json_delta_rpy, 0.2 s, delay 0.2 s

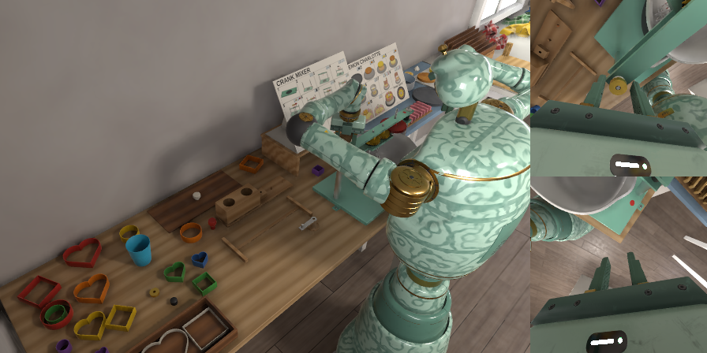R 256 -420 1118, -1 2 -100, 70 -71 -1, 31. L 406 -2 1081, 0 0 -100, -84 -54 0, 44. Base. Camera -262 1009 1943, 56 -52 -65, -68 -73 0

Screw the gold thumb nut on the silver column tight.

{"left": {"position": {"x": 0.2, "y": 0.0, "z": -0.3}, "rotation": {"roll": 0.2, "pitch": -0.4, "yaw": 22.8}}}
